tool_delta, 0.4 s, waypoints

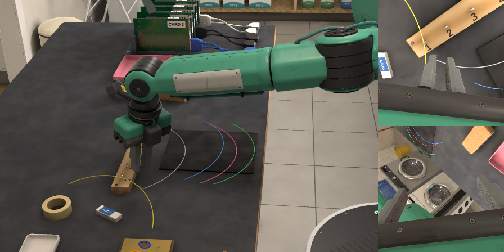R -113 543 1580, 41 69 -60, -25 72 65, 110. L -138 740 1107, -14 99 6, 79 7 61, 15. Camera 795, -2 51 86, 100 5 0

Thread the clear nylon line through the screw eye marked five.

R500500500 L514587495492494554500
